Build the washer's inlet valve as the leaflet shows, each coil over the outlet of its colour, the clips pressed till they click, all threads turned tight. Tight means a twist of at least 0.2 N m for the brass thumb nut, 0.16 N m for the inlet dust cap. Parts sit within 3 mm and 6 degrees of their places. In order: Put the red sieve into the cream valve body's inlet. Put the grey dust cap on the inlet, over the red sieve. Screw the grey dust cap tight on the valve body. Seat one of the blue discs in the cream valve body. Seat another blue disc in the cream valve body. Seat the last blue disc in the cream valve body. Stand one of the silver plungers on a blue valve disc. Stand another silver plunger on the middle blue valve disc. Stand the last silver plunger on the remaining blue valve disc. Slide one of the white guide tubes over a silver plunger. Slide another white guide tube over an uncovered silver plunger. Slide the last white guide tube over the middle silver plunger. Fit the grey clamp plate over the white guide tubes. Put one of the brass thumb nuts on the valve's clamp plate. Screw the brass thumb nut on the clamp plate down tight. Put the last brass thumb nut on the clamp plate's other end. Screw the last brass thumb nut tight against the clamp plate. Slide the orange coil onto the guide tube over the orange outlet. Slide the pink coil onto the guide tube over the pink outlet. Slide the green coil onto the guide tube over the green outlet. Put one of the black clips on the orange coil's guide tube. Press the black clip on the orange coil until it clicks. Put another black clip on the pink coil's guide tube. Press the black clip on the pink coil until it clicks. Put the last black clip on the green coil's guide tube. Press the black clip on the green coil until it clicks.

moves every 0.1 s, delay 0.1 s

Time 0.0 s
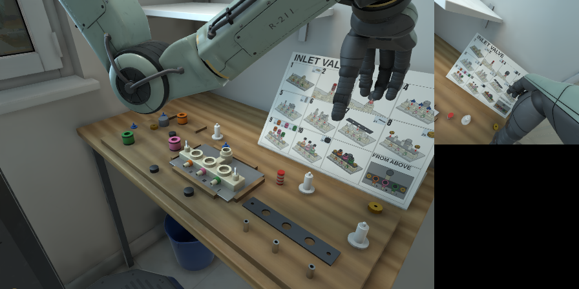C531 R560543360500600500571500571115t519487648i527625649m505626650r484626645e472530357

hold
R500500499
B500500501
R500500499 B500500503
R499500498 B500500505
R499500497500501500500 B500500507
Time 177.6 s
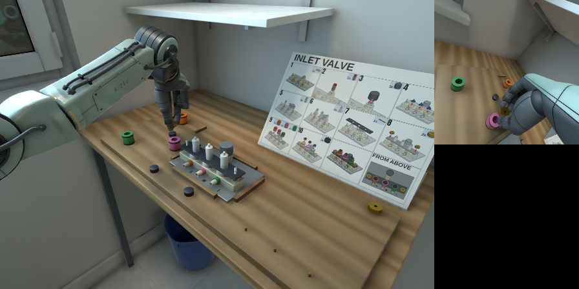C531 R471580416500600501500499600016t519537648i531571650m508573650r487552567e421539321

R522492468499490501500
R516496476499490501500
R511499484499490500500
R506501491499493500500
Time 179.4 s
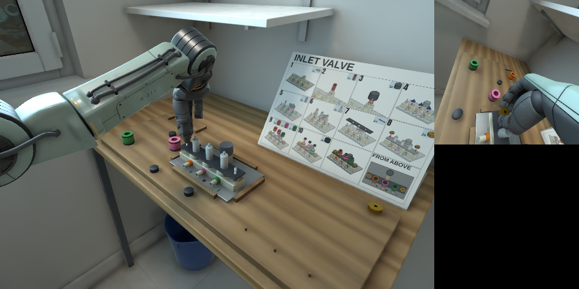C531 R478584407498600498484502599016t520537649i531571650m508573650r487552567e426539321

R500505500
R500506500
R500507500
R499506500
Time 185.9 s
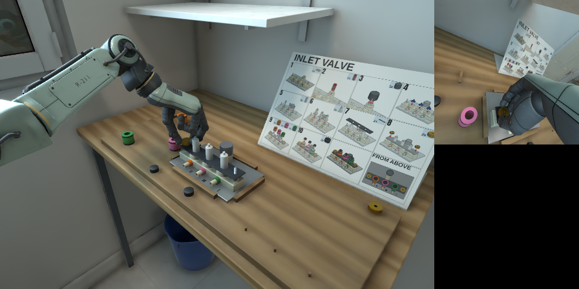C531 R478587407501600500595499530019t519536649i531574650m508574649r487551568e413541317

R500500499501469500500t500499500i500501500m500501500
R500500500501471500500t500498500i500502500m500503500
R499500500500472500500i500502499
R500500500500473500500
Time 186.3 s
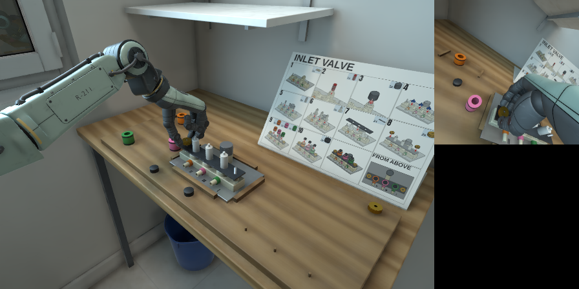C531 R478587406501600500576499565023t519534649i531576650m508576650r487551568e411542311

R500500500501473500500i500502500m500502500r500499504
R500500499501473500500r500499506
R501500499501473500500i499501500r500499507
R501500500500472500500r500499506
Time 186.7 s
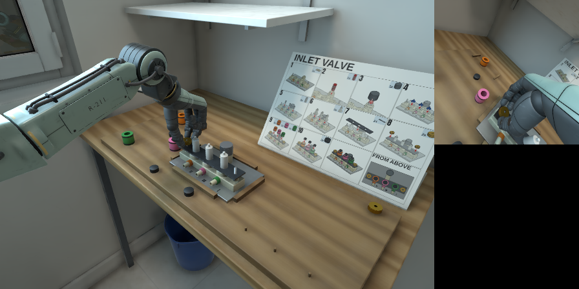C531 R478587406501600502537498593025t519534648i531578650m508578650r487549575e413542311

R500500500500472501500t501501500i500499500m500499500r500499505
R500500500500470501500t501505500i500496500m500496500
R501500500500468500500m500496500r500500502
R501500500500473500500t500499500i500495500m500495500
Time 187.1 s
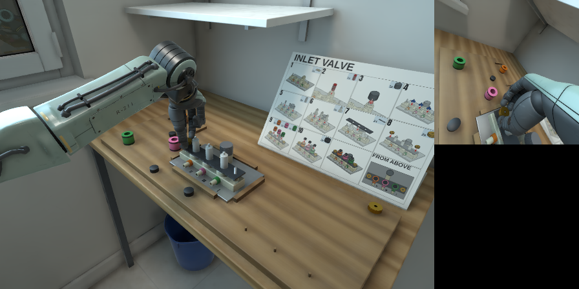C531 R478587407501600503497497600020t520536649i531575650m508575650r487548579e421540317

R501500500499486501500t499501500i499500500m499500500
Rt500507498i499498499m500499499r500500499
Rt501512497i499496498m500497498r500500496
R499500499500506500500t501507498i500497499m500498499
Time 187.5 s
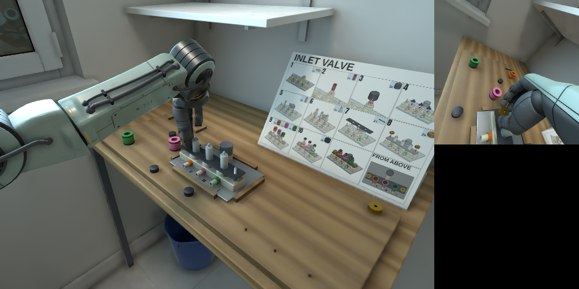C531 R478587406500600502486498599017t519538648i530575650m508574649r487549577e424539319

R499500500500519500500t501507498i500496499m500498499r500500496
R499500500500530500500m500497499r500500497
R499499500500532500500t501508498i499495499r500500497
R499499500500530499500t502510498i499494499m499496499r500500497
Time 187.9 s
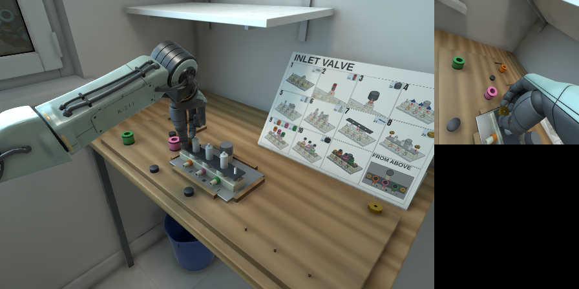C531 R478587406500600502522499597017t519538648i531575650m508574649r487549574e417541314

R499500500500528499500t502511497i499494498m499495498r500501497
R499500500500528500500r500501497
R500500500500528500500t503511497i499493498m500495498r500501497
R500500500500528499500
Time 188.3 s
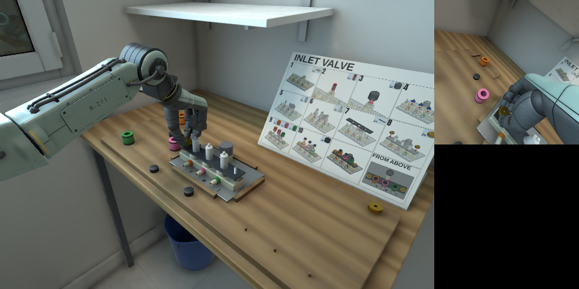C531 R478587406500600501566499575016t519538648i531574650m508573649r487550569e412542310

R499499501500527499500r500501498
R500499501500527499500
R500500501500528500500
R500500501500529500500
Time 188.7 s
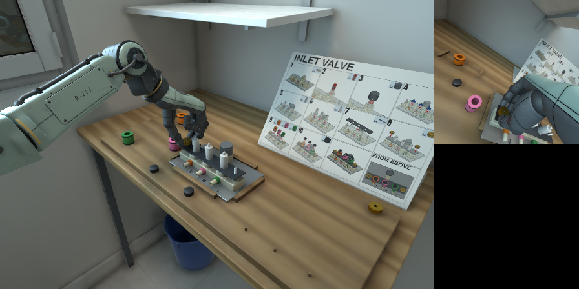C531 R478587406501600501589498546016t520538648i531574650m508573649r487551568e412542313

R500500501499530500500
R500499501499525500500t501507498i499496499m500498499r500501500
R500499500499513500500t500501500i500499500m500499500r500501500
R500500500499497500500t500499500i500501500m500501500r500499500
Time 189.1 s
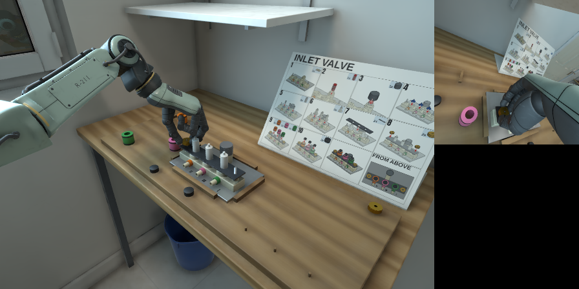C531 R478587407502600500599498514018t519537648i531574650m508573649r487551568e413541319

R500500500500480500500r500499500
R500500499500470500500t501500500i500501500m500501500
R500500499500469500500t500499500i500502500m500502500
R500500500500471500500i500502500m500502500
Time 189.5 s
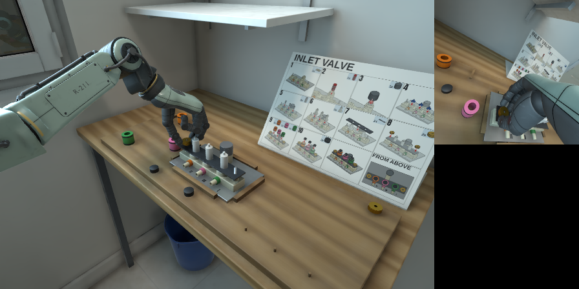C531 R478587406502600501587498549020t520536649i531576650m508574649r487550568e412542312

R500500501500472500500m500502500
R500500500500473500500
R500500499501473501500
R500500499501473501500
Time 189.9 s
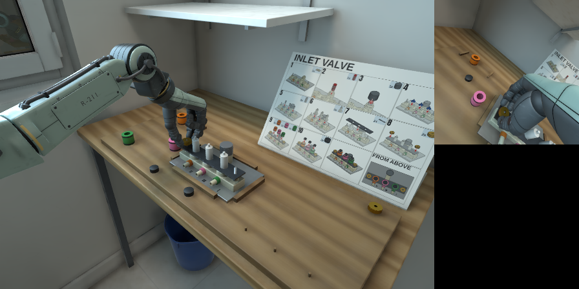C531 R478587406501600501554498584023t519535649i531577650m508576649r487550568e412542310

R501500499501473500500i500501500m500501500r500499504
R501500500500472500500r500499506
R500500500500471501500t500502500i499498500m500499501r500498511
R500500500500470501500t500505500i499495500m500496501
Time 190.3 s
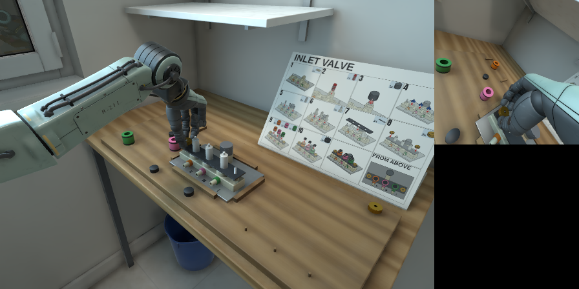C531 R478587407501600502519498598023t519535649i531578650m508577649r487549575e417541314

R501501500500468500500i500495500
R501500500500475500500t500499500i500495500m500495500
R501500500499489501500t500505499i500498499m500499499
Rt500510497i499496498m500497498r500500497
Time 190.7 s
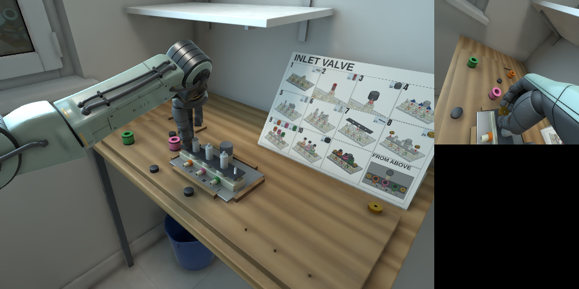C531 R478587407500600502484498599018t520536649i531574650m508573650r487548579e424539319

Rt501515496i499495498m500497498r500500496
R499500499500508500500t501513496m500496498
R499500500500522500500t501513497i499493498m500495498r500500496
R499500500500530500500
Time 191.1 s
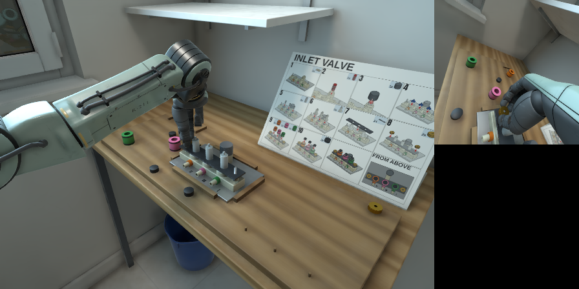C531 R478587406500600502500498600016t519538648i531574650m508573649r487548575e421540316

R499499500500531500500t502512497r500500497
R499499500500530500500r500501497
R499500500500529499500
R500500500500528499500r500501497
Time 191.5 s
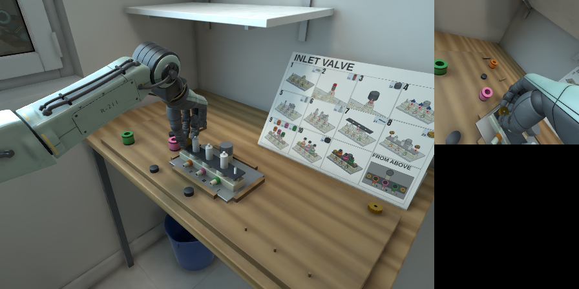C531 R478587406500600501545499589016t519538649i531574650m508573650r487549571e413542311

R500500501500528499500
R499500501500527499500r500501498
R500500501500527499500
R500500501500527500500r500502499
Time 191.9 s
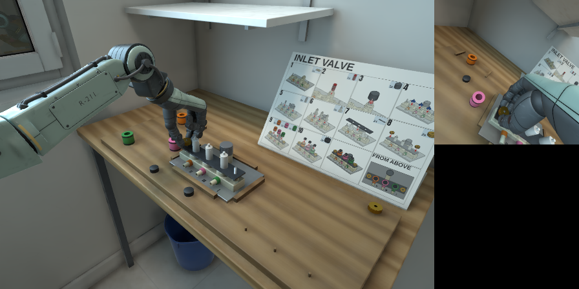C531 R478587406501600501578498562016t519538649i531574650m508573650r487550568e411542311

R500500501500528500500
R500500500500530500500
R500500501500531500500
R500500501499523500500
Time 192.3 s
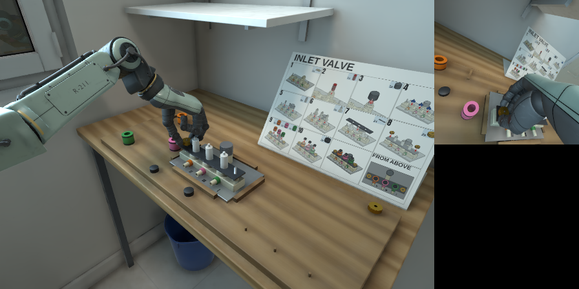C531 R478587406502600501598498521016t519538649i531574650m508573650r487552568e413541317

R500499500499510500500
hold
Rt503511497m500497499
Rt503508498i499495499m500498499
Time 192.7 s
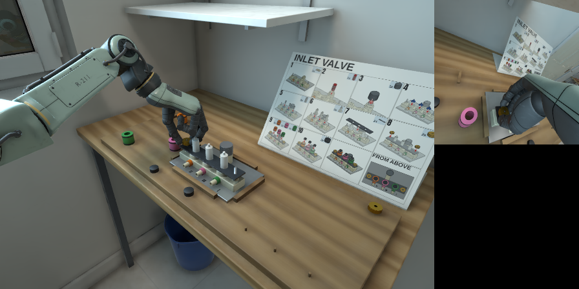C531 R478587406502600501599498513016t520538649i531574650m508573650r487552568e413541319

Rt501504499i499498499m500499499
Rt499500500i500499500m500499500
R501500500500491500500t499500500i500500499m500501500
R500500500500477500500t499500500i500501500
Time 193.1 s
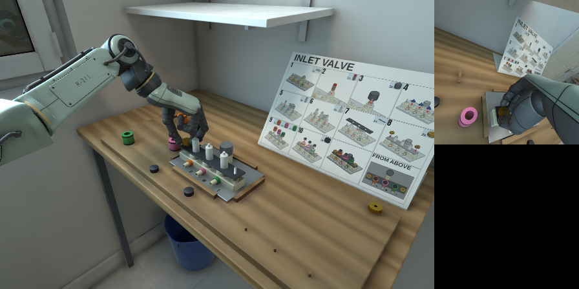C531 R478587407502600500597498524019t519536649i531575650m508574650r487552568e413541318

R500500499500470500500t500500499m500501500
R500500499500470500500t500499499i500502500m500502500
R500500499500471500500t500497500i500502500m500503500
R500500500501472500500m500503500
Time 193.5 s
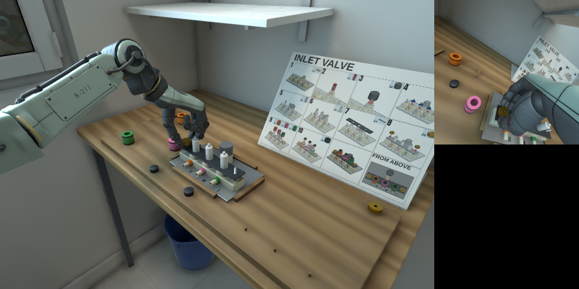C531 R478587406502600500576499565023t519534648i531577650m508577650r487552568e411542311

R500501500501473500500t500499500
R500500499501473500500r500498505
R500500499500473500500r500497508
R501500500500473500500r500497508
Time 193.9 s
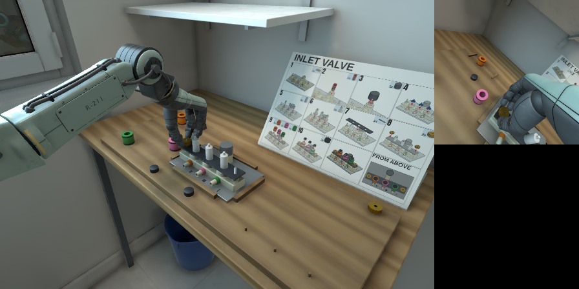C531 R478587406501600502548498588025t519534648i531578650m508578650r487549573e413542311

R501500500500472501500r500499506
R500500500500471501500t500502500i500498500m500498500r500500504
R500500500500469500500t500504500i500495500m500495500
R500500500500468500500
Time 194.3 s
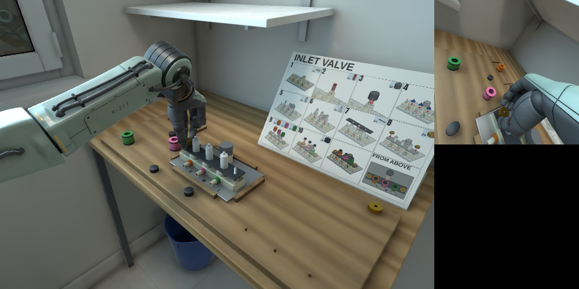C531 R478587407501600502504498600021t519535648i531575650m508576650r487548579e419540316

R501500500500478501500t500499500i500495500m500495500r500500501
R501500500499491501500t500503499i499499499m500499499
Rt501508498i499497499m500498499r500500497
R499500499500501500500t501512497i499495498m500498498
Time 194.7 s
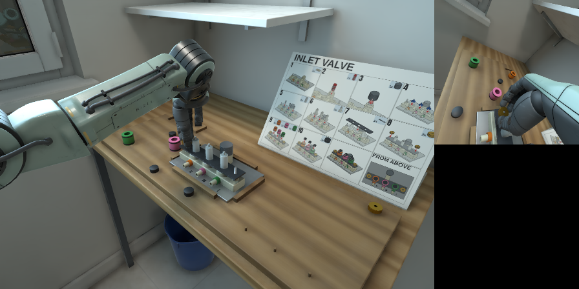C531 R478587407500600502484498599018t519536648i531574650m508573649r487548579e424539319

R500500499500512500500t501510498r500500496
R500500500500525501500t501510497i499494498m500496498r500500496
R499500500500531500500i498493498
R499500500500531499500t502511497m500495498r500500497
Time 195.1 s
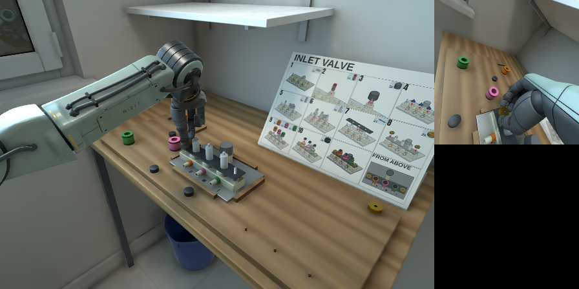C531 R478587406500600502521498598016t519538648i531574650m508573649r487548573e418541314

R499500500500529499500r500501497
R500500500500528500500i499493498r500501497
R500500500500527500500m499495499r500501497
R499500500500527499500
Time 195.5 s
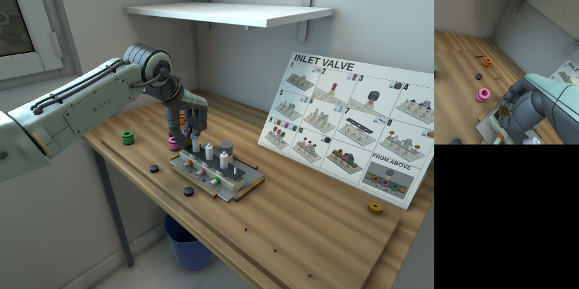C531 R478587406501600502560498580016t519538648i531574650m508573649r487550569e412542311

R499500500500528499500r500501498
R500500500500528500500
R500500500500527500500
R500500500499528500500m500496498r500501499
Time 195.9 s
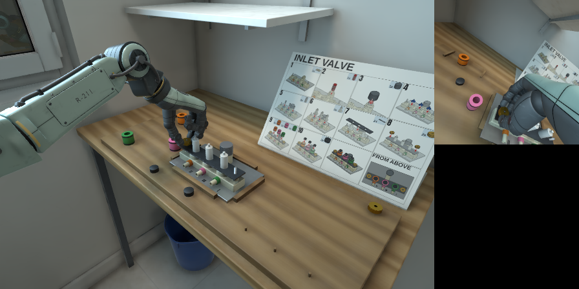C531 R478587406502600501588498547016t519538648i531574650m508572649r487551568e411542312

R500500500499530500500
R500500501500530500500t501509498i499494498m500497499
R500500500500520500500t500504499i500497499m500499499
R500500500t500501500i500501500m500501500r500499501
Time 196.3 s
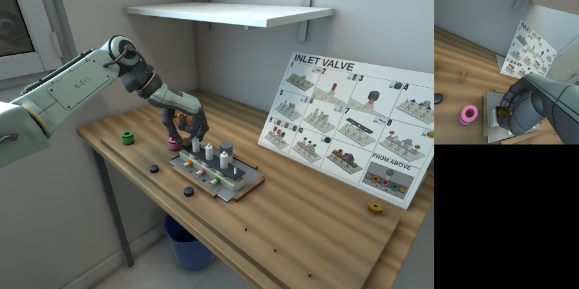C531 R478587407502600501599498513017t519537648i531574650m508573649r487551567e413541319

R500500500499490500500t501500500
R500500500499475500500t501500500i500501500m500501500
R500500499500469500500t500499500i500501500m500501500
R500500500501470500500t500498499i500502500m500502500
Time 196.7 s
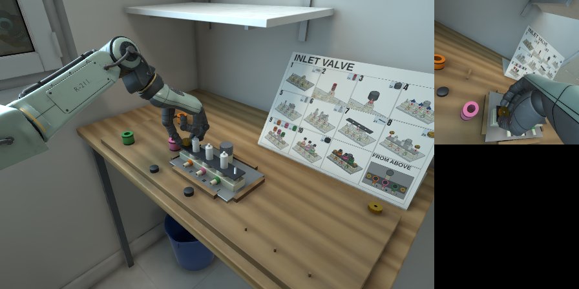C531 R478587406502600500588498548020t520536648i531576650m508574649r487550568e412541314

R500500500501471500500
R500499500501472500500t500499500
R500500500501473500500
R500500500500473500500t500501500
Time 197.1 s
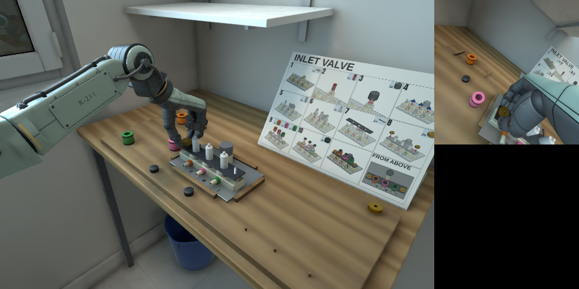C531 R478587407502600501560498580023t520534648i531577650m508575649r487550568e411542310

R501500499500472501500t500501500i500501500m500502500r500499505
R501500499500472501500t500500501r500498507
R500500500501472500500m500502501r500498507
R500499500501471500500t500501501i500496500m501497501r500499507
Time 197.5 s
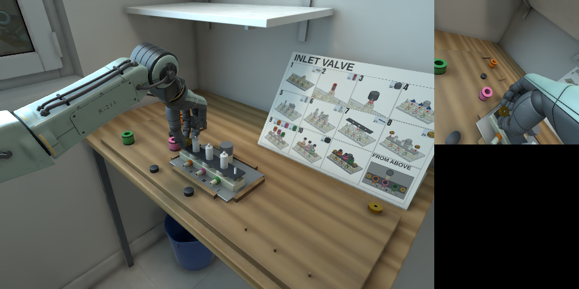C531 R478587406501600502525498597024t519534649i531578650m508577650r487548575e416541313

R500500500500469501500t500505500i500495500m501496500r500500505
R501500500499470501500t500506500i500495500m500494500
R501500500499481501500t500502500i500499500m500499500
R501500500500493501500t500506498i499498499m500497499r500500499
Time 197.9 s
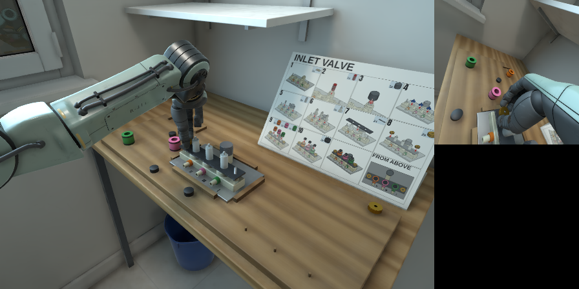C531 R478587406500600502485498599019t520536650i531574650m508574651r487548580e424539319

Rt500511496i499495498m500496497r500500496
R500500500500502500500t500514496i499493498m499494497
R500500500500514500500r500500496
R499499500499527500500r500500497
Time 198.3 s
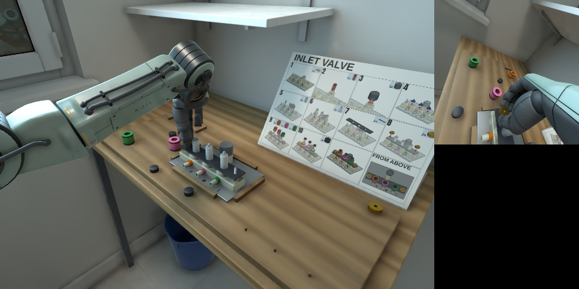C531 R478587406499600502493498600016t520538649i531574650m508573649r487548576e422540317

R499499500500531500500r500500497
R500500500500530499500r500500497
R500500500500529499500r500501497
R500500500500528499500
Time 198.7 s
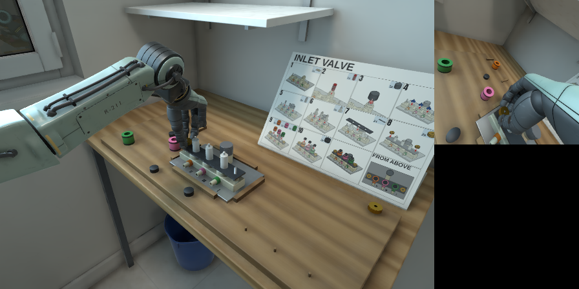C531 R478587406500600502539498592016t519538649i531574650m508573649r487549571e414541312

R500499500500528500500r500501497
R500500500500527500500
R500500500500527499500
R500499500500528499500r500502499
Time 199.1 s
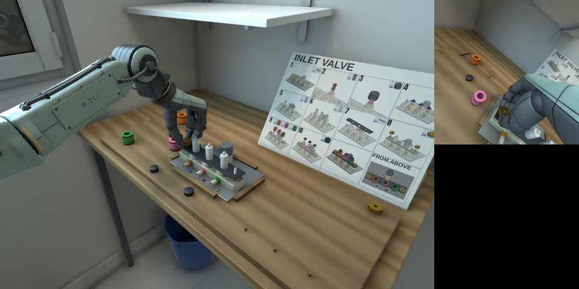C531 R478587406501600501574498567016t519538649i531574650m508573649r487550569e411542310

R500500500500528500500
R500500501500528500500
R500500500500530500500
R500499500500529500500t501510498i499495499m500496499
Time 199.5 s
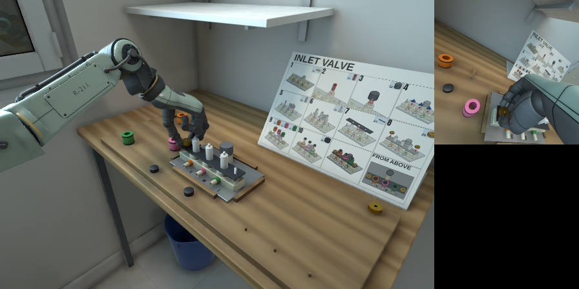C531 R478587407502600501596498529016t519538649i531574650m508573649r487552568e412541315

R500500500499518500500t500503499i500498499m500499499
R500500500499503500500t500500499i500501500m500501500
R500499500499486501500t501500500
R500500499500473501500t501500500i500501500m500501500
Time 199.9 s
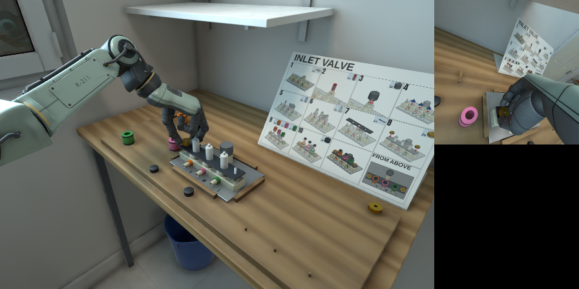C531 R478587407502600500597498523019t519536649i532575650m508575650r487552568e413541317

R500500499500469500500t500499500i500501500m500501500
R500499500501471500500t500497500i500503500m500503500
R500500500501472500500
R500500500501472500500
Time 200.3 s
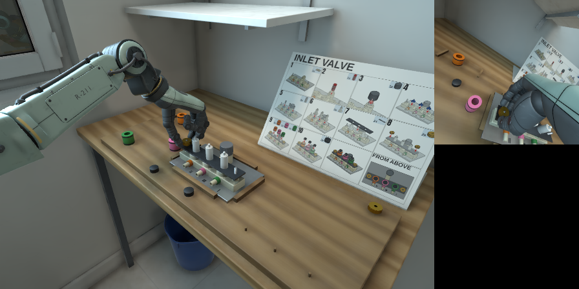C531 R478587407501600501574499567025t519533649i532578650m508577650r487552568e411542311

R500500499501473500500r500498505
R501500499500473500500t500501500i499500500r500497508
R501500500500472500500r500497508
R500500500501472500500r500499506
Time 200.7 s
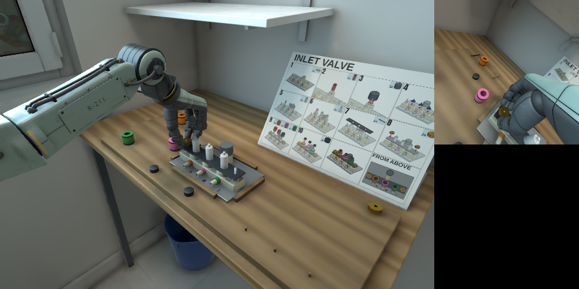C531 R478587406501600501544498590025t519534649i531578650m508578650r487548575e413542311

R500500500500472501500t500501500i500499500r500500504
R501500500500471501500t500504500i500496500m501497500
R501500500500469500500t500506500i500494500m501495500
R501500500500471500500t500502500i500494500m500495500
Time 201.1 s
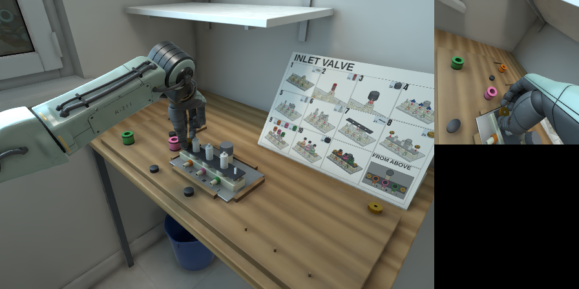C531 R478587406501600502494498600019t520536649i531574650m509575650r487548579e420540316

R501500500500483501500t500502500i500499500m499500500
Rt499507498i499498499m500499499r500500499
Rt499513496i499496498m500497498r500500497
R500500500499504500500t500515496i499494498m500495498r500500496
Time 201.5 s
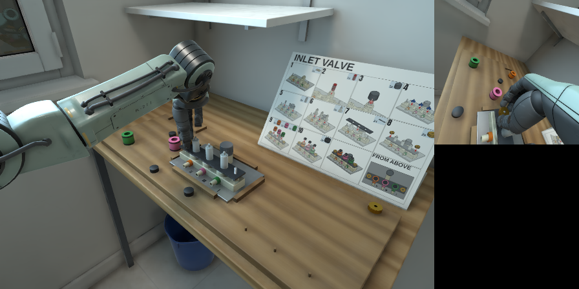C531 R478587406500600502484498599017t520537649i531574650m508575650r487548578e424539319

R500500501500516500500t500513496m500494498r500500496
R500500501500528500500t500513496i499493498r500500497
R500499500500531500500i499494498r500500497
R500500500500530499500r500501497
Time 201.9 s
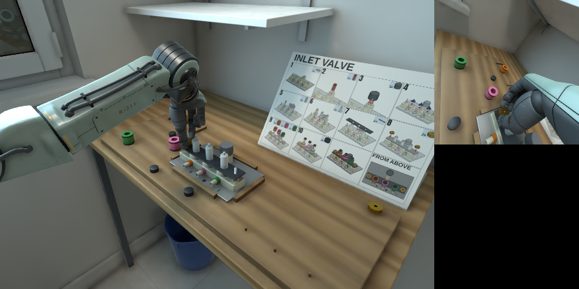C531 R478587406500600502525498597016t519538649i531573650m509575650r487549573e417541314

R500500500500529499500
R500499500500528500500r500501497
R500499500500527500500
R500500500500527499500m499493497r500501497
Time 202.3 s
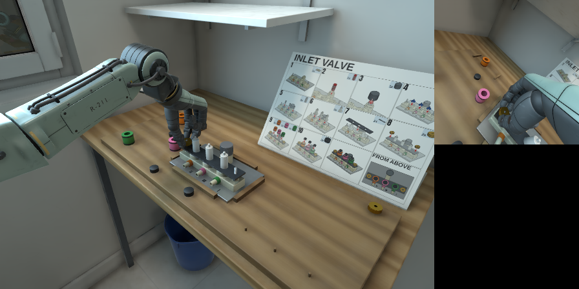C531 R478587406501600501560499580016t519538649i531572650m509575650r487550570e412542310

R500500500500528499500
R500499500500528500500
R500499500500527500500r499501499
R500500500500528500500
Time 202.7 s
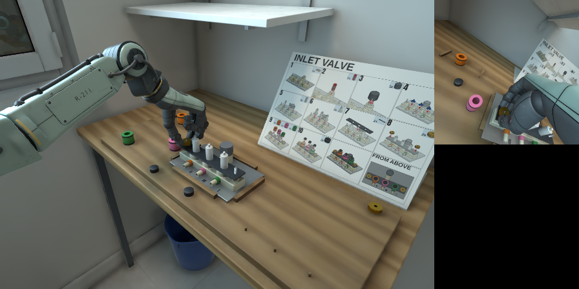C531 R478587407502600501588498548016t519538648i531572650m508574650r486551568e411542312

R500500500500530500500
R500499500499528500500
R500499500499516500500
hold
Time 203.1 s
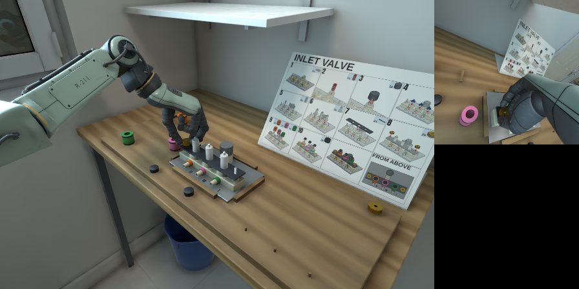C531 R478587407502600500599498513016t519538648i531572650m508574649r486551567e413541319

hold
Rt502512497i499496499m500494498
R501499499500497500500t501505499i500498500m500497499
R501499499500485500500t499500500i500500499m499500500
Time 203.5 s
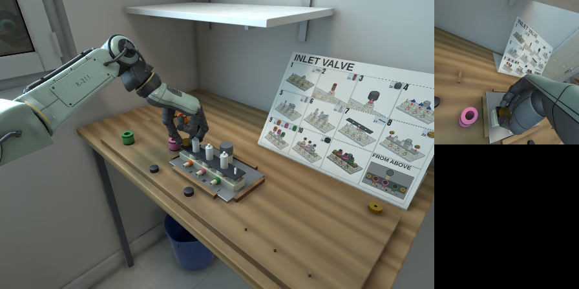C531 R478587407502600500599498515017t519537649i531573650m508574650r486551567e413541319

R500500499500473500500t499500500i500501500m500501500
R500500499500470500500t500500499
R500500499500471500500i500501500m500502500
R500500500501472500500t500499500i500502500m500503500
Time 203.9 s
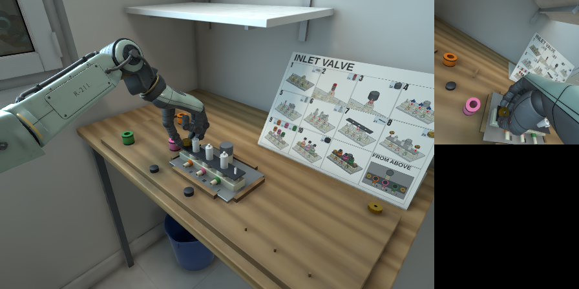C531 R478587406502600500581498559021t519535648i531575650m508576650r486551567e412542312

R500500500501472500500t500498500m500502500
R500500499501472500500
R500500499501473501500i500502500r500499503
R500500499500473501500r501498507
